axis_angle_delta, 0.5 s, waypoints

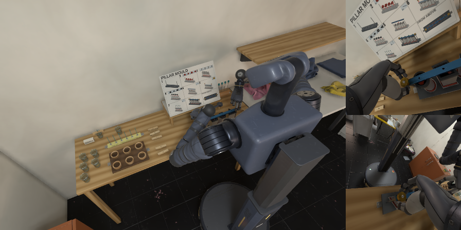R 450 -215 153, 0 0 -100, -78 62 0, 26, tips 15 26 124, 25 66 125, 6 68 125, -10 40 62, -22 39 56. L 448 88 155, 0 0 -100, -98 -17 0, 25, tips 16 -27 124, 24 -67 125, 6 -68 125, -10 -41 60, -21 -40 55. Base. Camera -286 487 1097, 66 -20 -72, -37 -93 -8

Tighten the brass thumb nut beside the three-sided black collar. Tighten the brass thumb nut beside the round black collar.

right position: -0.1 0.0 -0.1; rotation: -0.01 -0.01 -1.00 44.6; gripper: 0.6; thumb: 0.2 2.2 -0.6; index: -0.3 -1.1 -0.3; middle: 0.0 -1.1 -0.4; ring: 0.0 0.0 -0.2; little: 0.1 0.1 -0.1
left position: -0.1 0.2 -0.1; rotation: 0.01 0.01 -1.00 44.2; gripper: 0.6; thumb: 0.1 -1.7 -0.5; index: -0.1 0.7 -0.1; middle: 0.0 0.9 -0.3; ring: 0.0 0.0 -0.2; little: 0.0 0.0 -0.1
base: 0.0 0.0 0.0
